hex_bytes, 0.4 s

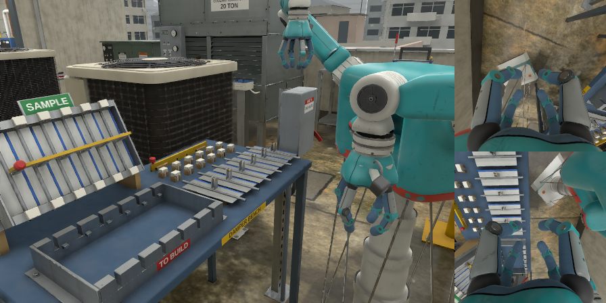R 210 93 1042, 0 100 0, 17 0 -99, 40, tips 0 -27 123, 26 0 123, 0 26 123, -26 0 123. L 224 303 485, -1 100 0, -86 0 -51, 39, tips 0 26 123, 26 0 123, 0 -26 123, -26 0 123. Base. Camera 488, 0 34 94, 100 1 0

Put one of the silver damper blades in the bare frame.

80B8048037F07F8800AE48008008008008008008008008008008008008017F57F7800800800AF98008008008008008008008008008008008009AC8167AC
